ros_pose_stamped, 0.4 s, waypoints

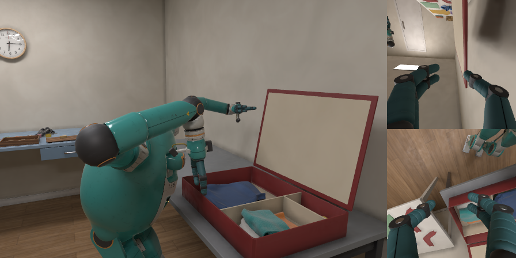R 308 -284 280, 13 5 -99, -30 95 1, 61, tips 0 -40 145, 12 39 147, -12 39 146. L 455 571 420, 58 -81 12, 82 58 -1, 46, tips 0 32 146, 12 -31 147, -12 -31 147. Base. Camera 432 -1102 608, -18 97 -18, 98 18 0
right_pose: {position: {x: 0.3085, y: -0.2844, z: 0.2804}, orientation: {x: -0.149, y: 0.986, z: 0.015, w: 0.067}}
right_gripper: {position: 0.0613}
right_thumb: {thumb_x: 0.0000, thumb_y: -0.0398, thumb_z: 0.1453}
right_index: {index_x: 0.0115, index_y: 0.0385, index_z: 0.1466}
right_middle: {middle_x: -0.0115, middle_y: 0.0386, middle_z: 0.1463}
left_pose: {position: {x: 0.4546, y: 0.5708, z: 0.4203}, orientation: {x: 0.301, y: 0.590, z: -0.346, w: 0.664}}
left_gripper: {position: 0.0457}
left_thumb: {thumb_x: 0.0000, thumb_y: 0.0318, thumb_z: 0.1459}
left_index: {index_x: 0.0115, index_y: -0.0307, index_z: 0.1466}
left_middle: {middle_x: -0.0115, middle_y: -0.0312, middle_z: 0.1472}
base: {forward: 0.0000, left: 0.0000, turn_left: 0.000}

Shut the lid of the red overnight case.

right_pose: {position: {x: 0.3085, y: -0.2844, z: 0.2803}, orientation: {x: -0.149, y: 0.986, z: 0.015, w: 0.067}}
right_gripper: {position: 0.0616}
right_thumb: {thumb_x: 0.0000, thumb_y: -0.0394, thumb_z: 0.1453}
right_middle: {middle_x: -0.0115, middle_y: 0.0385, middle_z: 0.1464}
left_pose: {position: {x: 0.4958, y: 0.5798, z: 0.4177}, orientation: {x: 0.235, y: 0.563, z: -0.400, w: 0.684}}
left_gripper: {position: 0.0459}
left_thumb: {thumb_x: 0.0000, thumb_y: 0.0318, thumb_z: 0.1460}
left_index: {index_x: 0.0115, index_y: -0.0308, index_z: 0.1465}
left_middle: {middle_x: -0.0115, middle_y: -0.0311, middle_z: 0.1472}
base: {forward: -0.0001, left: 0.0001, turn_left: 0.000}
